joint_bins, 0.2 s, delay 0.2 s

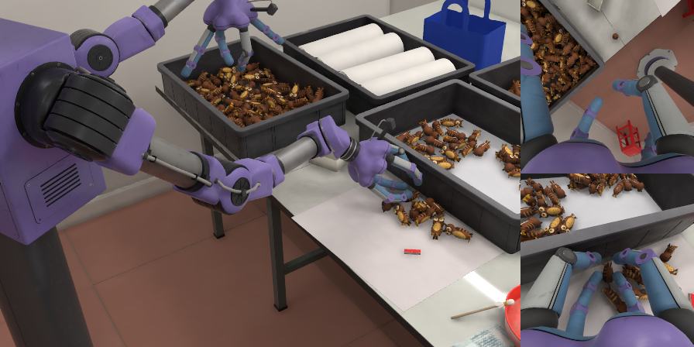R joints 38 3 44 -30 -63 -145, 811 -463 51, 48 -64 -60, -86 -20 -48, 38, tips 0 -29 179, 28 0 179, 0 29 178, -28 0 179. L joints 68 -21 43 50 -147 145, 737 8 329, 0 0 -100, -36 -93 0, 33, tips 0 27 179, 146 0 157, 0 -26 179, -146 0 157. Camera -514 -986 1039, 66 50 -56, 56 -82 -7

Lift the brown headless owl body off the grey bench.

128 128 128 128 128 128 55 128 128 128 128 128 128 128 128 128 128 128 128 128 128 128 128 128 128 44 128 128 128 128 128 128 128 128 128 128 128 128
